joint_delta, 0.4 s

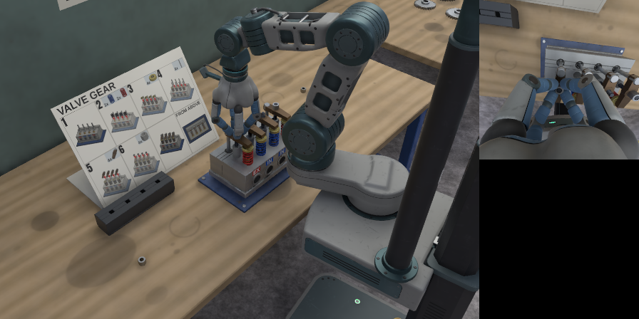R joints -16 13 -23 136 0 66 140, 429 58 190, 0 0 -100, -73 -69 0, 12, tips 0 -15 157, 16 0 158, 0 16 157, -17 0 157. Torso joints 587. Base. Camera -172 883 996, 43 -61 -67, -82 -58 -1

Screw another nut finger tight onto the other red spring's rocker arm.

R457581507494495500727488t500510495i484500492m500485492r514500493 B500500500
